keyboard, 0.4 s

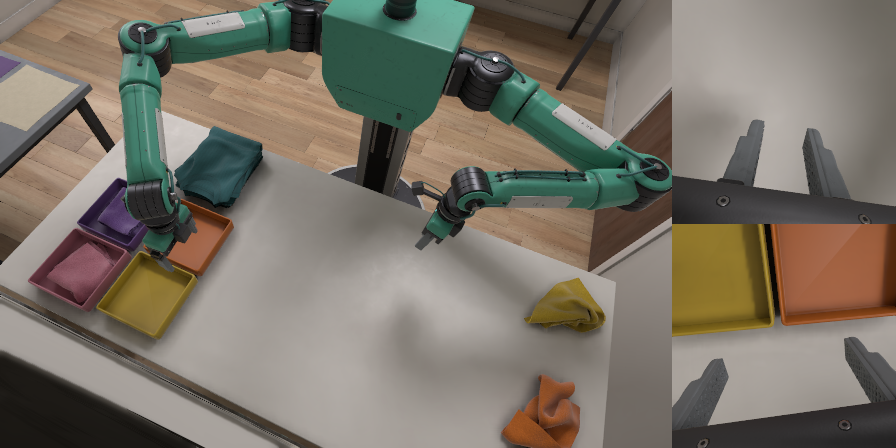R -340 882 436, -1 100 0, 33 0 94, 100. L 253 867 464, -25 97 -5, 52 18 84, 34. Base. Camera 1049, 3 86 50, 100 -4 0

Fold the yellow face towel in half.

R> d1 r1 L> d1 B -10 108 -0.1
